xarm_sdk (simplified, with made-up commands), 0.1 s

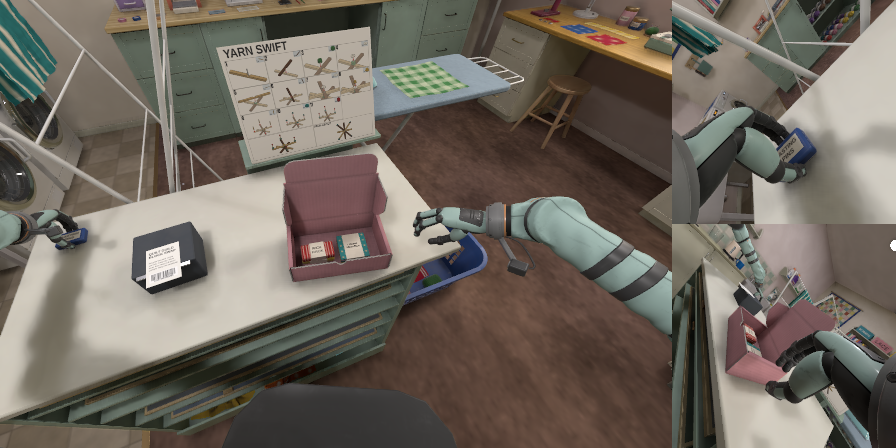R 451 -158 99, 15 45 -88, 28 84 47, 24, tips 13 21 104, 18 57 105, 4 58 105. L 465 680 15, 7 4 -100, -89 -45 -8, 37, tips 13 -12 104, 18 -61 105, 3 -62 105. Base. Camera 113 6 551, 62 4 -78, 6 -100 0
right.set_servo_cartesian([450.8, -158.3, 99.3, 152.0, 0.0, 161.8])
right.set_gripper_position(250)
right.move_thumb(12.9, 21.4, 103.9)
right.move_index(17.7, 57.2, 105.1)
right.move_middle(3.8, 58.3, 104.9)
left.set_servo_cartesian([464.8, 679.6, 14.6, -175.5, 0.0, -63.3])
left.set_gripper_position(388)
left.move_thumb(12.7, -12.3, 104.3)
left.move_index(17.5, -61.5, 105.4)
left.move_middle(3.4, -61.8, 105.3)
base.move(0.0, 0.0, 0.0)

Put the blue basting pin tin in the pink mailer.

right.set_servo_cartesian([450.7, -158.4, 99.4, 152.0, 0.0, 161.8])
right.set_gripper_position(254)
right.move_thumb(13.0, 21.1, 103.9)
right.move_index(17.7, 58.1, 105.1)
right.move_middle(3.8, 58.2, 104.9)
left.set_servo_cartesian([464.9, 679.9, 15.1, -175.5, 0.0, -63.3])
left.set_gripper_position(234)
left.move_thumb(14.4, -30.0, 101.3)
left.move_index(17.1, -50.4, 103.2)
left.move_middle(3.5, -56.1, 104.1)
base.move(0.0, -0.2, 0.0)
